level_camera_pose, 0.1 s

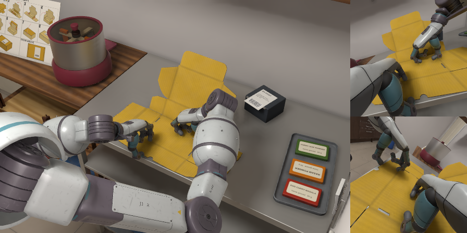R 31 1083 1095, -2 100 3, -81 -3 59, 29, tips 24 24 133, 25 92 135, 9 54 93. L -129 1073 1041, 29 96 1, -38 13 -92, 35, tips 23 -19 139, 23 -95 140, 8 -54 93. Base. Camera 1085, -1 66 75, 100 2 0
R508771524498600503419497559029t500500500i500500500m500500500 L468768510529596501462513408035t500500500i500500500m500500500 B500500500

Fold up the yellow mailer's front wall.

R508776523498600502419497559032t501499502i499502504 L471769510530595493439513422034t502498500m500500499
